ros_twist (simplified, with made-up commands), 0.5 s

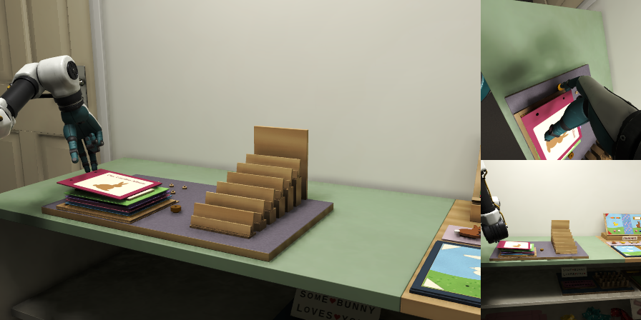R 348 -344 107, -34 -31 -89, 90 17 -41, 96, tips 15 -12 123, 23 105 125, 6 106 125, -10 40 66, -22 39 59. Base. Camera -793 -989 400, 95 21 -23, 21 -98 -1

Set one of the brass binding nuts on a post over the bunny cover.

twist: {linear: {x: -0.024, y: -0.037, z: 0.003}, angular: {x: 0.39, y: -0.60, z: -0.44}}
gripper: {position: 0.096}
thumb: {thumb_x: 0.000, thumb_y: 0.000, thumb_z: 0.000}
index: {index_x: 0.000, index_y: 0.000, index_z: 0.000}
middle: {middle_x: 0.000, middle_y: 0.000, middle_z: 0.000}
ring: {ring_x: 0.000, ring_y: 0.000, ring_z: 0.000}
little: {little_x: 0.000, little_y: 0.000, little_z: 0.000}
cmd_vel: {linear: {x: 0.000, y: 0.000}, angular: {z: 0.000}}
